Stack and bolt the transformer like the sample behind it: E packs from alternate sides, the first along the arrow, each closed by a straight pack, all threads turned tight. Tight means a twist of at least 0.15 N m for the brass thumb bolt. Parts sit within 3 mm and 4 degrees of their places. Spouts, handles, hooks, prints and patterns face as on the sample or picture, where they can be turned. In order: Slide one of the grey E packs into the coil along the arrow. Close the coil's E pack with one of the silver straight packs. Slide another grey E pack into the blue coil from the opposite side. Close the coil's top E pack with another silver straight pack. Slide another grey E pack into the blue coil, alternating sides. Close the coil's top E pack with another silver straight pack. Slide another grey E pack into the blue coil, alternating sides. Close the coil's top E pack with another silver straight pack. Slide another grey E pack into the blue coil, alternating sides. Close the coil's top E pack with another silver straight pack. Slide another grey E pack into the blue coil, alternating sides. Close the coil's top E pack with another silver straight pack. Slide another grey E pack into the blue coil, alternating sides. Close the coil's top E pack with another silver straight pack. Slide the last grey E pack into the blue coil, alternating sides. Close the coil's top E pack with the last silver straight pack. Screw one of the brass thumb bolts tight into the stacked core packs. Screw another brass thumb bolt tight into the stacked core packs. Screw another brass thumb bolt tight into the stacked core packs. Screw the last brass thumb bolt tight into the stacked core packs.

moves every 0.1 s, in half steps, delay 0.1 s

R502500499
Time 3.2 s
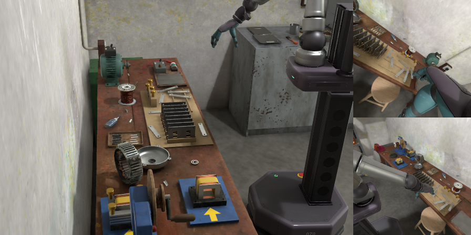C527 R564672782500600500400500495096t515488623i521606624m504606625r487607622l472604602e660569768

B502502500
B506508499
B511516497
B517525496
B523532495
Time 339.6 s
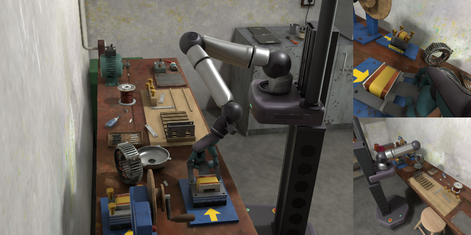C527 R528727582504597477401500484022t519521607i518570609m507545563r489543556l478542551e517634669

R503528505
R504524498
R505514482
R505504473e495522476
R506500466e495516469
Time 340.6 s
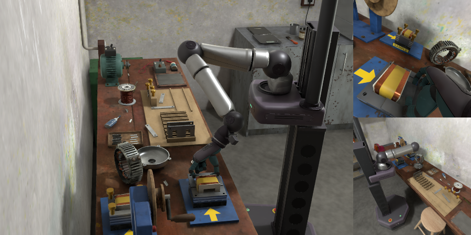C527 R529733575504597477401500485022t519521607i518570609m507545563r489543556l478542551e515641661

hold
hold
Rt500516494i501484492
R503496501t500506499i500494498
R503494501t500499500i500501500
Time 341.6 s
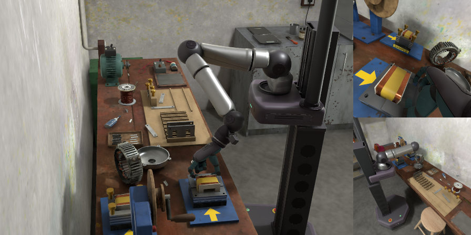C527 R529732574504597477401500485028t518517607i518575609m507545565r489543557l478541551e515640660

R500486529515500504500i499500499m499500506r501497504l501499503
R496496548524500504500t499500500m499499505r501498504l501499505
R494510560531500506500m500499505r500499505e504478494
R495520555531500506500l500500504e500486487
R497524537524500504500m500500501
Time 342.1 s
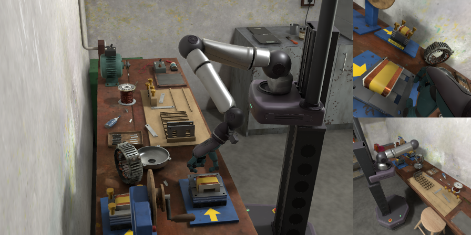C527 R528731583501600491401499485026t516518607i517576608m506543574r490540565l479539558e516635660

R499520516515500504500
R502514499
R504506489
R507500477
R507498468
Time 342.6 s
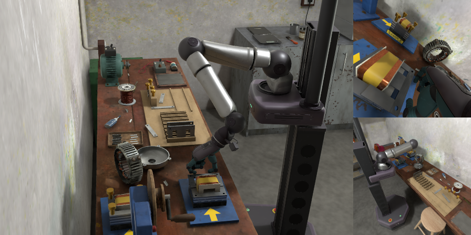C527 R528735585499600500401499485026t516518607i517576608m506543574r490540566l478539560e516635655

R507498462
R507498464
R506498471e499510478
R506498480
hold
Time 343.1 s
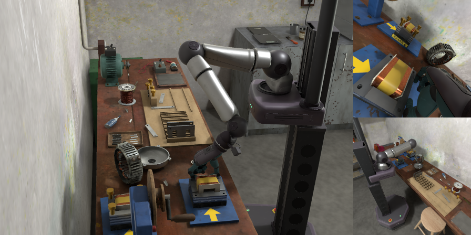C527 R529735578499600500401499485026t516518607i516576608m506543574r490540566l478539560e516637648

R502496499
R501488511
R498476521
R498454521
R500432513
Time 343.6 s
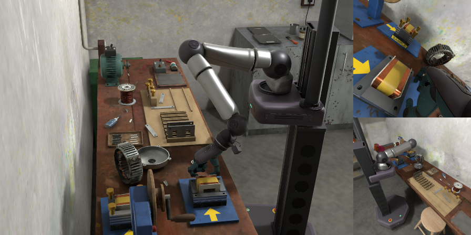C527 R529733579499600500401499485026t516518607i516576608m506543574r490540566l478539560e516636649

R503414505e512444530
R503412503
R503436503
hold
hold
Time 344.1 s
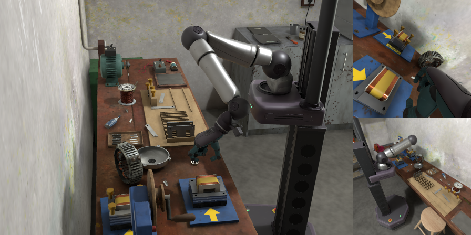C527 R529717580498600500401499485026t516518607i516576608m506543574r490540566l478539560e519624655

R501498502
hold
R500498504t500505500i500495500
R496498515
R486498533500498500500t501504500i501495500
R470500564i501496500
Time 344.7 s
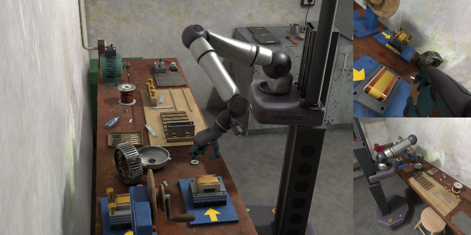C527 R528716581499600500401499485020t516522607i517571608m506543574r490540566l478539560e519623656

R455500593500496500500e519480612
R444500618498494501500t500502500i500498500e534474641
R438498630498492501500t500500499e551470655
R435498637499490503500t500506497i501493497m500500498r500500498l501500498e568466654
R435500637501490502500t500502499i500497499m500501500r501500500l501500500e582466645
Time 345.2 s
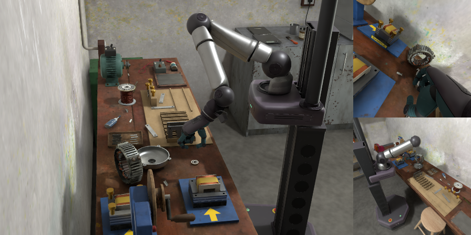C527 R516716603498600500402498480016t517524606i517568608m506543574r490540566l478539560e524618680

R436500639501490502500t501508498i501493497m500500498r500500498l500500498e593464631
R434500638501490502500t500499502i499504502m500500501r500500501l500500501e598464613
R434500638499490503500e599464595
R434500638498490501500m500500502e594466576
R434500638498490501500e584466554
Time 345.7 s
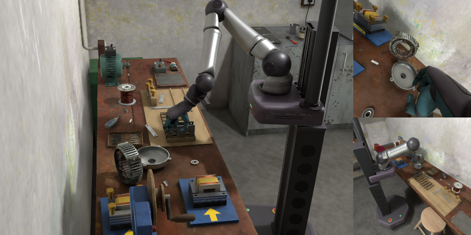C527 R501717634497600500404497472013t517527606i517567608m506543574r490540566l479539559e544610709

R434498638499490503500e570466534
R435498637499490503500e552464513
R435498637501490502500e532462494
R435500636501490502500
R433506632499490503500
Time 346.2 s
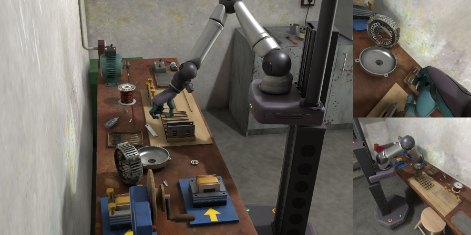C527 R486717665497600499406496465014t517527607i517568608m506543574r490540566l479539559e559602716

R442534617498492501500
R452566597500492500500
R472594559
R487598530
R500580509
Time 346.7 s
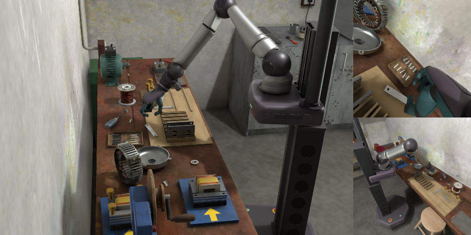C527 R474729686497600498409496459014t517527607i517568608m506543574r490540566l479539559e554607716

R503554501501500502500
R501528497
hold
hold
hold
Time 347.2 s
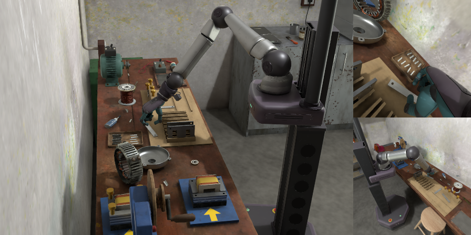C527 R474739687496600499409496459014t517527607i517568608m506543574r490540566l479539559e552620722

hold
hold
hold
R503500497
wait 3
R502516499
R499534498
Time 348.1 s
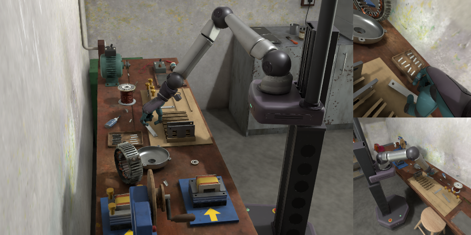C527 R474739687496600499409496459014t517527607i517568608m506543574r490540566l479539559e552621723

R499544498
R500538500
R502522499
hold
hold
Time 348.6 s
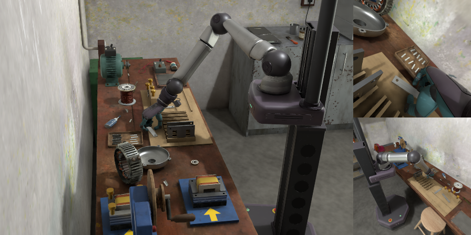C527 R474747687496600499409496459014t517527607i517568608m506543574r490540566l479539559e552628725

hold
R502502499
R502504499t501505500i501495500
hold
R500504500i500495500
Rt500502500i500495500
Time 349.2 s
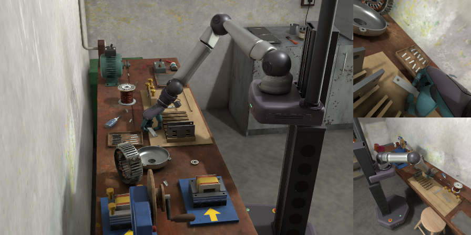C527 R474747686496600499409496459009t518530606i518564608m506543574r490540566l479539559e552629725

Ri500497500
R502502499t500501499i501496498m500500499r500500499l500500499
Rm500500498r500500498l500500498
Rt500503499i501495498m500500497r500500497
Rt500504499m500500497l501501498
Ri501494498m500500497r500501498l501501498
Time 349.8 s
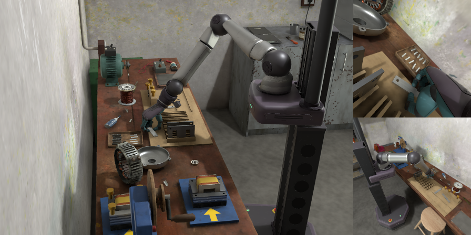C527 R474747687496600499409496459007t518531606i518562608m506543572r490540564l478539558e551629725

R502500499t500505498i501493497m500500497r500501498l500501498
hold
Rt500506497i501492496m500501498r500501498l500500498
hold
Rt501507497i502490496m500500498r500501498l500500498
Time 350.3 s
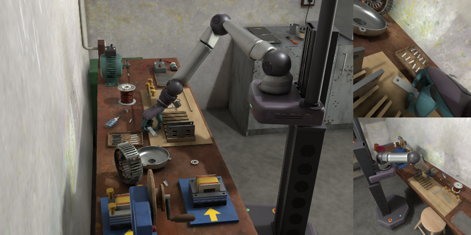C527 R474747686496600499409496459007t518531606i518562608m506544568r490541561l478540555e551629725

hold
Rt501509496i502489495m500500498r500500498l500501499
hold
R502500499t500510495i502488494m500501498r499501498l500501499
hold
hold
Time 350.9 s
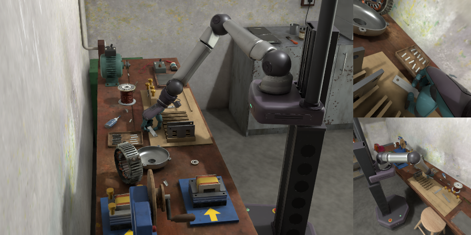C527 R474747687496600499409496459007t518531606i518561608m506544565r490542558l478541553e551629725

R502490499
R502478499
R502450499
R504420498t501511494i502488493m500500499r500500498l500500499
R503388497500496500500
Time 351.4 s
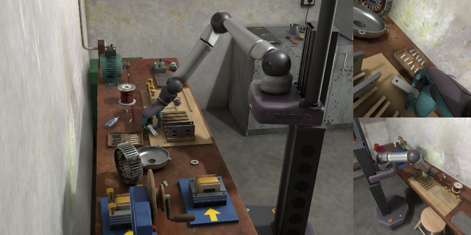C527 R474744687496600499409496459007t518531607i519561609m506545564r489543557l478542552e552626724

R504368489500490500500e506364422
R513372461497480499500e509372414
R524392423496470500500e510400425
R536434391491458500500e505446454
R542470375487446501500e492484477
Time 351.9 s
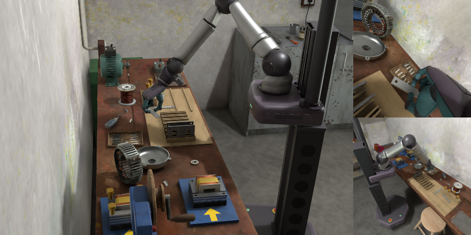C527 R476718680496600497414495450007t518531607i520561609m506545563r490543556l478542551e555600710

R544492365487436501500
R544498361487430501500
R545498358494426501500
R545500358499426498500
R545498354507426497500
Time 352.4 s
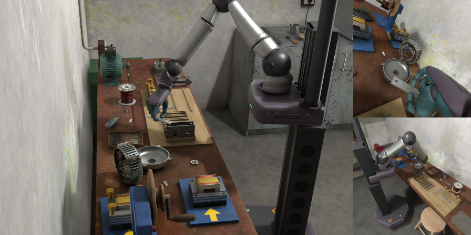C527 R485715651499599488447489416007t518531607i520561609m506545563r490543556l478542551e550599704

R546498351515430495500
R546498347522436494500e444480354
R547498344526444495500e455478340
R550498341524456495500e468484339
R550498341522466496500
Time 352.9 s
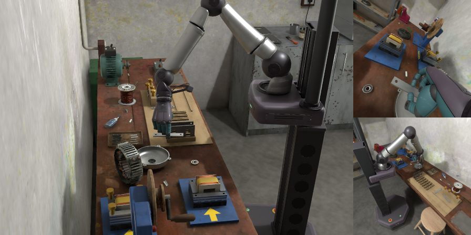C527 R496715618507600501496502400007t518531607i520561609m506545563r490543556l478542551e537596678

R552498340517478499500
R553498342510488502500
R554496343501498506500
R553496346494504507500
R552498349491506509500
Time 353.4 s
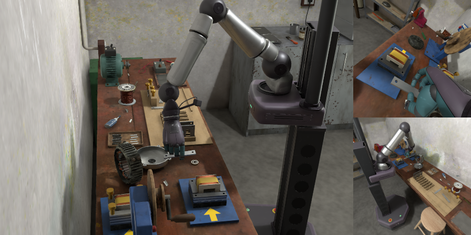C527 R507715582506599514513513402007t518531607i520561609m506545563r490543556l478542551e535595647

R550502354487504510500
R544518374489500509500
R534534401490498507500
R522542442495496504500
R511538475
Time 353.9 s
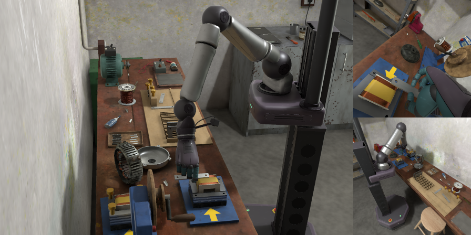C527 R517718551500600508511507401007t518531607i520561609m506545563r490543556l478542551e536600630

R503524497498498501500
hold
Rt502511495
hold
hold
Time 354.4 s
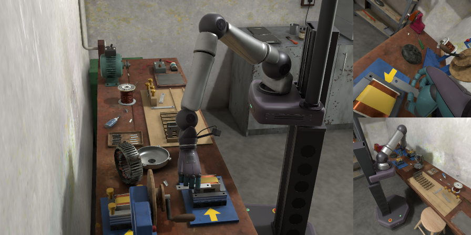C527 R518724548499600506512506401007t519531607i520561609m506545563r490543556l478542551e534605627

hold
hold
R503498505
hold
hold
hold
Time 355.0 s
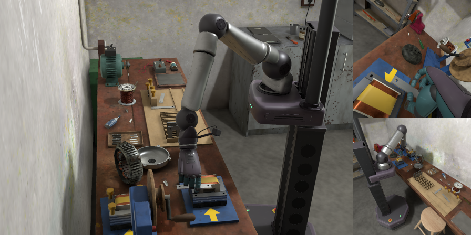C527 R518724548499600506512506401007t520531607i520561609m506545563r490543556l478542551e534605628

R510518502510500502500e519500460
R517540503519502502500
R520550504521502503500
R514546507516502501500t501509496i500491495
R507528506t500503499i500497499
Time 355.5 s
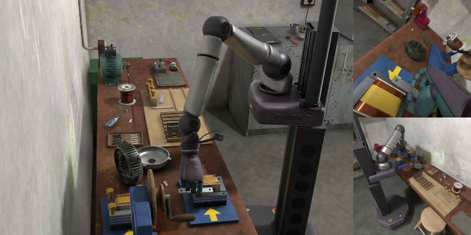C527 R520729549498599515511515402007t520531607i520561609m506545563r490543556l478542551e538605619

R504512505503500501500t500499500i500501500
Rt500496501i501503500
Rt500494501i500506500
Rt499493500i499506500m500499505r500499504l501498502
Rt498495499i498504499m500498507l500499503
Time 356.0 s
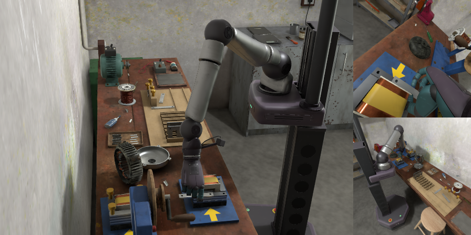C527 R521733550498598518511518402012t519528608i520564609m506545563r490543556l478542551e538607616

Rt498497498m500499507r500498507l501498506
Rm500500506r500500504
Rt500502500i499500500r500500504l501500503
Rt500503500r500500502l501500502
Rm500500501r500500502
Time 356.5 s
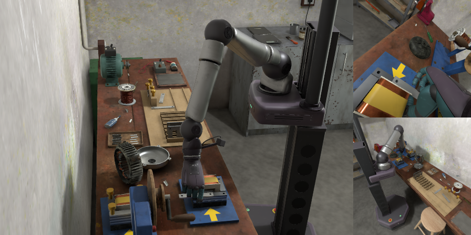C527 R521733550498598518511518402017t517523606i518568608m506543573r490541563l478539557e538607616

Rl500500502
Rr500499501l500500501
Rt501504500i501495500r500499501
R502494504493500499500
R495490504484500499500t501504500i501495500
R468490502475500498500i500495500
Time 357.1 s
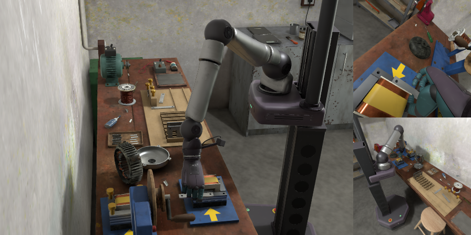C527 R521733550498598517511517402010t517529606i518564608m506543574r490540566l478539559e538607617

R435490497470500496500t500502500i500495500
R412492494472500497500t499502500i500495500
R409496493477500497500t500503500
R431502494t500504500
R458508495t500504500i500499500
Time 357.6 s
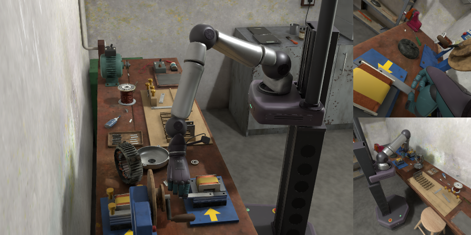C527 R507732548500600498511498401003t517533606i518557608m506543574r490540566l479539559e525617633

R483514497t500503500
R496518502t500499499i500498499
R506516504t500503498i501495497m500500499r500500499l500500499
R512510503t500500499i500498499m500500501r501500500l501500500
R517502503t501505498i501495498m500500498r500500498l501500498
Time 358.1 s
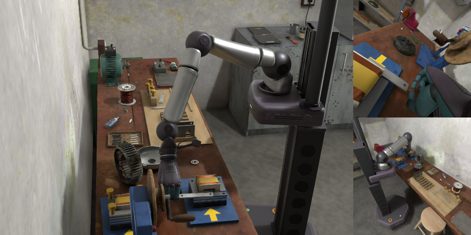C527 R502735547500600496511496401000t517536605i519555607m506543574r490540566l478539559e523623634

R517498503t500501502i499503502m500500501r500500501l500500501
R525498506t500502500i500499500m500501500r499500500l500500501
R532498507t499499502i499504502m500500502r500500501
R538498507t500499501i500502501
R540498506
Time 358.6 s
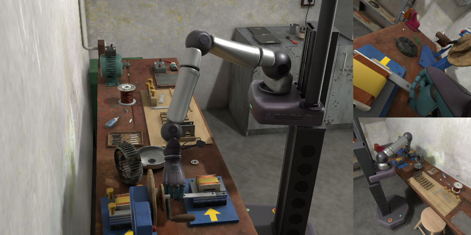C527 R506736548500600496511496401000t518539605i519554607m507544574r490540565l479539560e523622635

R540498506
R537498505
R531498506
R522498505
hold
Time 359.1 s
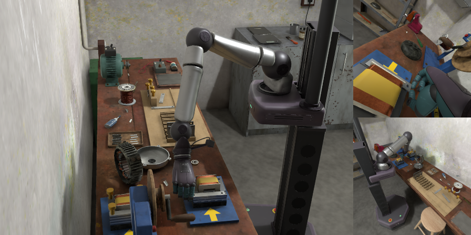C527 R514736549500600496511496401000t518538606i519556608m507543575r490540566l479539560e523620636

hold
R503498501
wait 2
R496492500500496500500
R492486497500488500500
R497484484500462500500e504506474
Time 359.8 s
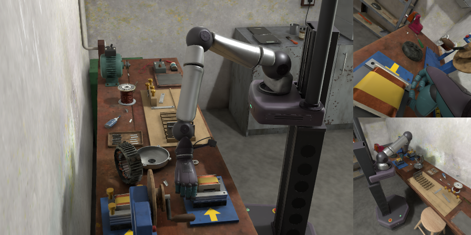C527 R516735549500600496512496401000t518538606i519556608m507543575r490540566l479539560e523620636

R506486471500436500500
R516488462500416500500
R522490466500410500500
R528494474500410500500
R533498485500410500500
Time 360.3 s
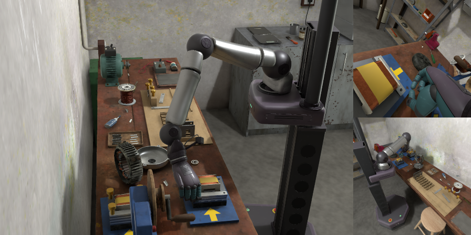C527 R517733543502600496556496417000t518538606i519556608m507543575r490540566l479539560e524625628

R537500494500408500500
R539502500502408499500
R542504505502408499500
R545506508502412499500
R552506512500424500500
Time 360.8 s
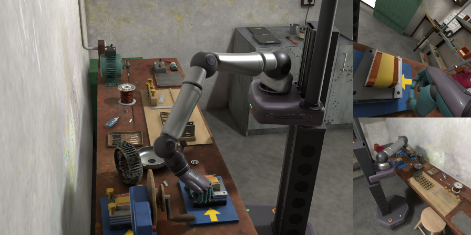C527 R525733541504600499596496474000t518538606i519556608m507543575r490540566l479539560e528637613

R553508515500440500500
R544510519500464500500
R530508522502482499500
R513504523
R505500524
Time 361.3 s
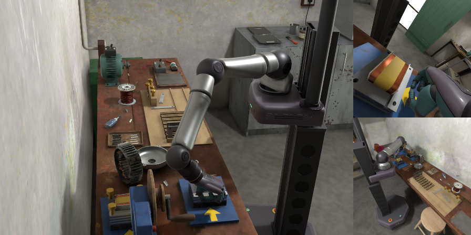C527 R534735544504600500599496515000t518538606i519556608m507543575r490540566l479539560e532639606

R500500520
R500500515
hold
R502496504
R502486495
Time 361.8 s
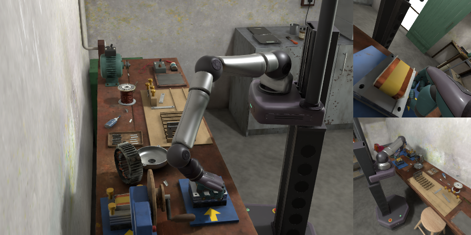C527 R534736548504600501599495516000t518538606i519556608m507543575r490540566l479539560e531637608

R504472489
R504448489
R504430494
R504414500
R503412501
